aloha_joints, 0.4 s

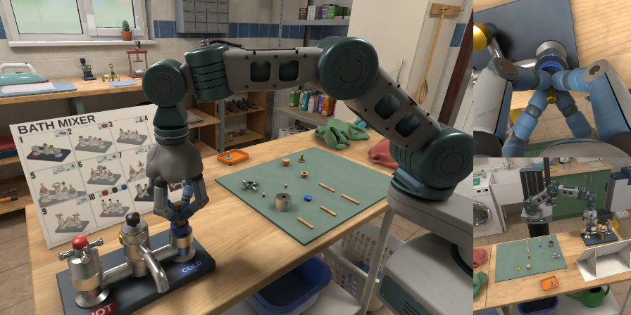R joints -11 -60 46 57 1 78 -155, 386 504 133, 0 -1 -100, -70 -71 0, 7, tips 0 -13 152, 12 0 153, 0 12 152, -14 0 152. Torso joints 571. Base. Camera -105 592 478, 84 -36 -41, -39 -92 2
[-0.200, -1.044, 0.796, 0.991, 0.022, 1.361, -2.709, 0.04, 0.000, -0.013, 0.152, 0.012, 0.000, 0.153, 0.000, 0.012, 0.152, -0.014, 0.000, 0.152, 0.571, 0.000, 0.000, 0.000]

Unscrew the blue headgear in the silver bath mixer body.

[-0.205, -1.039, 0.805, 0.993, 0.020, 1.350, -2.647, 0.00, 0.000, -0.016, 0.154, 0.009, 0.000, 0.151, 0.000, 0.010, 0.151, -0.011, 0.000, 0.151, 0.572, 0.000, 0.000, 0.000]
